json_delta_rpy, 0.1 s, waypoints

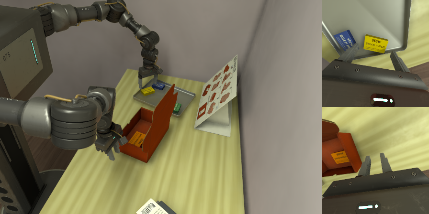R 465 -80 133, 16 4 -99, -31 -95 -9, 28. L 503 522 66, 0 1 -100, -75 -66 0, 93. Base. Camera 661 -691 917, -4 77 -64, 99 12 8

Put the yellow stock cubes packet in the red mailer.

{"right": {"position": {"x": 0.4, "y": 0.0, "z": -0.1}, "rotation": {"roll": 0.0, "pitch": -0.1, "yaw": 0.0}}, "left": {"position": {"x": 1.2, "y": 0.7, "z": -31.2}, "rotation": {"roll": 0.0, "pitch": -0.1, "yaw": 0.0}, "grip": 0.78}, "base": {"forward": 0.7, "left": 0.0, "turn_left": 0.0}}
